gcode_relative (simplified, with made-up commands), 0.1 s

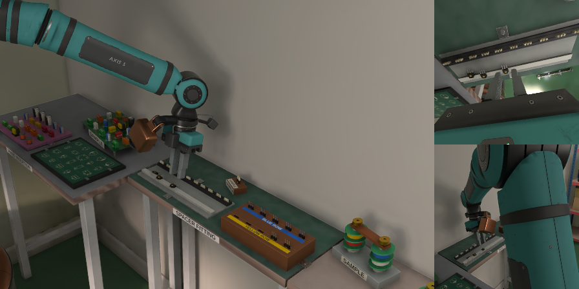R 759 176 54, -13 -16 -98, 74 -67 1, 22. Base. Camera 960 -1019 764, -7 88 -46, 100 8 1

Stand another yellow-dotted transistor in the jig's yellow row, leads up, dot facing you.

G4 P0
